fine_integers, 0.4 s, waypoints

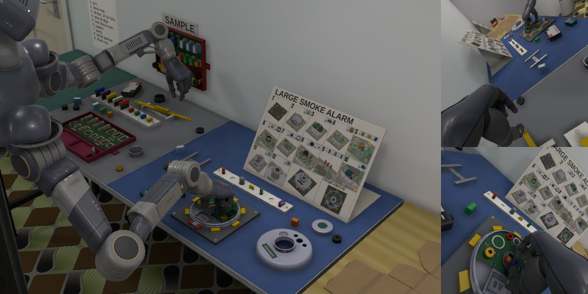R 527 -112 21, 6 1 -100, 87 50 6, 4, tips 18 33 106, 19 59 108, 7 45 63, -10 43 56, -22 41 51. L 527 457 115, 0 0 -100, -49 87 0, 12, tips 15 -28 124, 15 -65 125, 7 -44 74, -10 -40 66, -21 -39 59. Base. Camera 209 -1402 1070, 21 82 -53, 97 -25 -1
52724,-11229,2060,15495,26770,637,429,1777,3269,10592,1860,5939,10796,673,4458,6286,-1048,4337,5554,-2201,4141,5088,52726,45657,11464,-8018,30340,25,1178,1467,-2791,12403,1512,-6546,12517,656,-4394,7388,-972,-4007,6573,-2136,-3924,5939,0,0,0

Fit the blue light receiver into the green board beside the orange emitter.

52804,-11289,2925,15594,26917,546,466,1776,3336,10579,1851,6141,10799,673,4358,6686,-1048,4237,5754,-2101,4041,5288,52743,45659,11456,-8019,30348,21,1157,1469,-2797,12404,1457,-6543,12523,644,-4403,7301,-969,-4003,6526,-2114,-3926,5949,5,4,0
